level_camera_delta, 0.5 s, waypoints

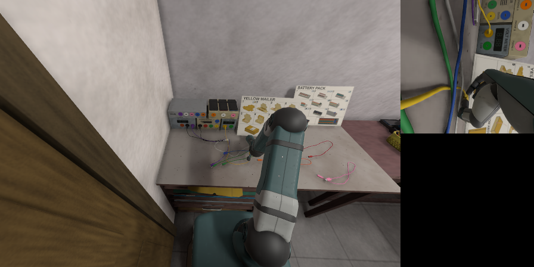R 394 753 608, 67 66 35, -42 -6 91, 5, tips 18 32 107, 18 61 108, 6 43 74. Base. Camera 757, 0 74 68, 100 0 0

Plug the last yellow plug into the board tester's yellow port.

R504500502500500500495t502516492i503484492m501500497 B500500499
